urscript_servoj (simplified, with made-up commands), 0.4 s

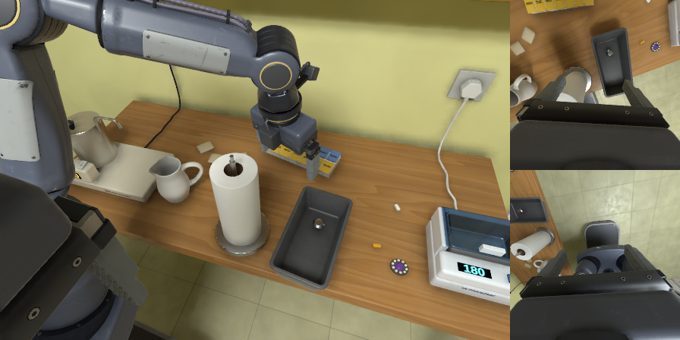R joints -57 37 -9 43 -8 115 46, 370 75 485, 0 0 -100, 0 -100 0, 110. L joints 42 6 13 92 -27 64 44, 374 503 260, 8 16 -98, 92 -40 1, 110. Torso joints 477. Camera 484 99 675, -28 62 -73, 93 36 -5
right: servoj([-0.9888, 0.6535, -0.1533, 0.7583, -0.1467, 2.0002, 0.8110])
right: rq_move(0)
left: servoj([0.7371, 0.1066, 0.2216, 1.6142, -0.4677, 1.1249, 0.7662])
left: rq_move(1)
set_torso([0.477])

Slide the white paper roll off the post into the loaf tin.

right: servoj([-0.9881, 0.6568, -0.1534, 0.7523, -0.1469, 2.0025, 0.8100])
left: servoj([0.8236, -0.2182, 0.1716, 1.8637, -0.2757, 1.0394, 0.1273])
